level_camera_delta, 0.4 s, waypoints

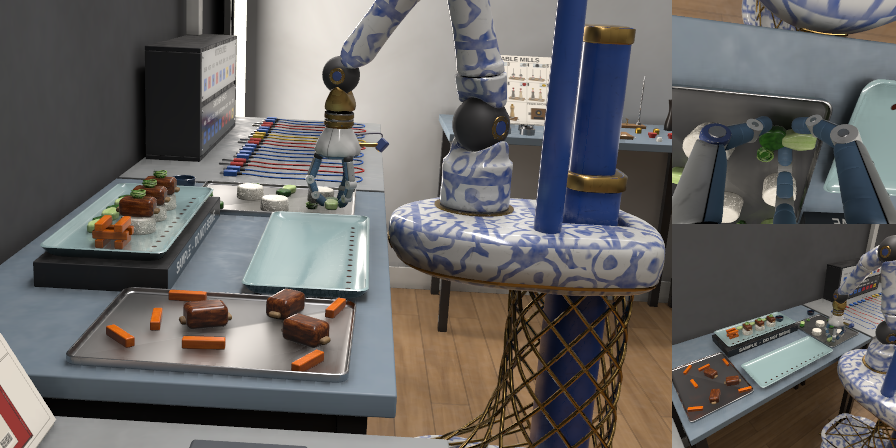R 18 419 1781, 0 100 -1, -44 -1 -90, 30, tips 0 -24 146, 18 9 145, -21 14 146. Base. Camera 450, 1 26 97, 100 -5 0

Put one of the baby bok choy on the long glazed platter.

R492483455500501500485t500504498i498501500m507492497 B500500500
